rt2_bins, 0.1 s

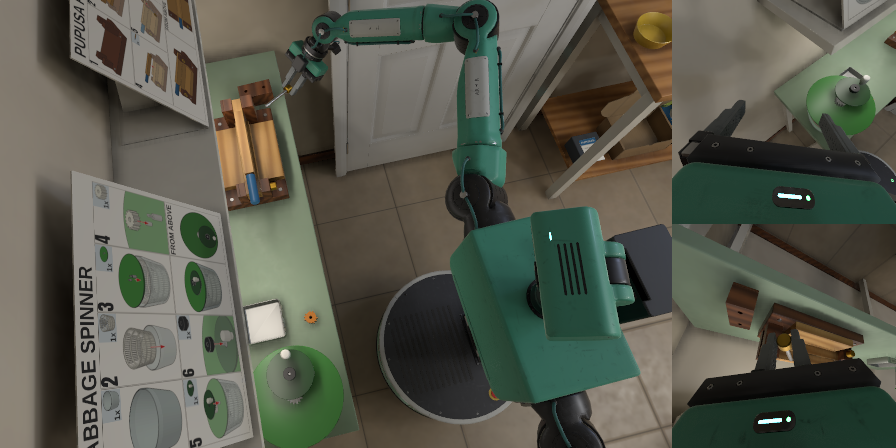R 406 -770 115, 61 16 -78, -50 84 -22, 21. L 577 251 325, 63 -44 -64, -70 -69 -21, 110. Base. Camera 449 59 1190, -6 -34 -94, -97 23 -2

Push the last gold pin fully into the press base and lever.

0 127 130 125 141 135 113 255 128 128 128 128 128 128 0 128 128 128
